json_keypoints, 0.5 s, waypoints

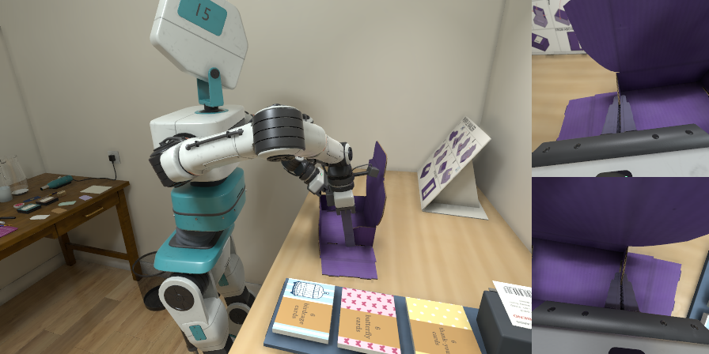R 477 -112 17, 17 0 -99, 0 -100 0, 3. L 498 98 25, 77 -1 -63, -1 -100 1, 3. Base. Camera 383 -880 498, -17 92 -35, 99 16 -4
{"right": {"points": [456.7, -111.8, 135.3, 477.4, -100.6, 17.1, 477.3, -123.3, 17.1]}, "left": {"points": [405.7, 99.3, 101.1, 498.3, 86.1, 25.0, 498.6, 109.0, 24.8]}, "base": [0.0, 0.0, 0.000]}

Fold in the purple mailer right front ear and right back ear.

{"right": {"points": [457.5, -110.0, 137.7, 477.8, -86.9, 19.5, 477.9, -132.6, 19.4]}, "left": {"points": [404.5, 102.1, 80.2, 496.2, 91.6, 2.8, 496.3, 111.6, 2.7]}, "base": [-0.1, 0.0, 0.000]}
